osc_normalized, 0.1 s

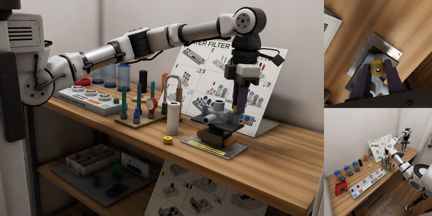R 610 -415 126, 0 0 -100, -69 -72 0, 24. Base. Camera -127 -758 365, 73 61 -31, 65 -76 5

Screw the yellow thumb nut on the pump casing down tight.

[0.000, 0.000, 0.000, 0.000, 0.000, -0.036, 0.37, 0.000, 0.000, 0.000]
